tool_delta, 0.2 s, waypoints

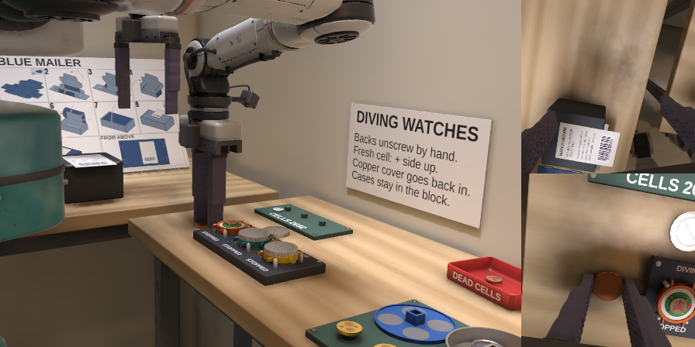R -79 262 888, 0 100 0, 55 0 -84, 37. L -218 97 1093, 0 100 0, 78 0 -62, 128. Base. Camera 277, 1 20 98, 100 -3 0

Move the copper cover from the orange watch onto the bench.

R501500501500500500515 L500500500 B500500500
